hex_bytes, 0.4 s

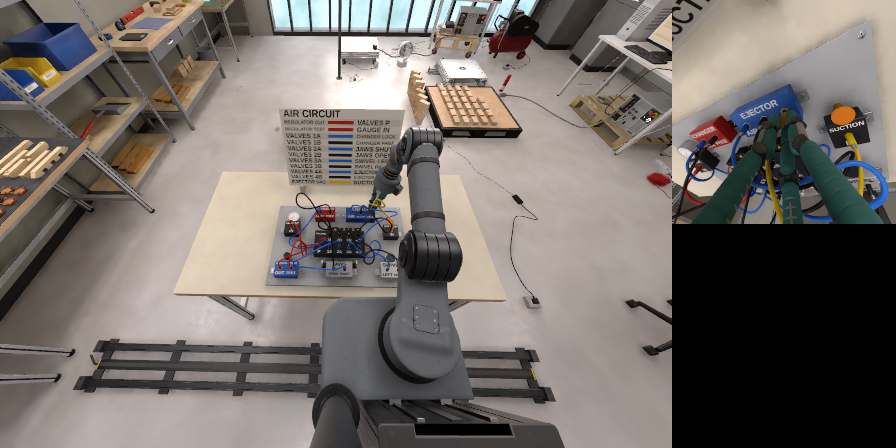R 172 833 629, -22 97 -10, 94 24 24, 15. Base. Head 0 57. Camera 912, 0 84 54, 100 0 0

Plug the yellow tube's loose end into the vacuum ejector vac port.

80180A823800800800FFF800800800800800
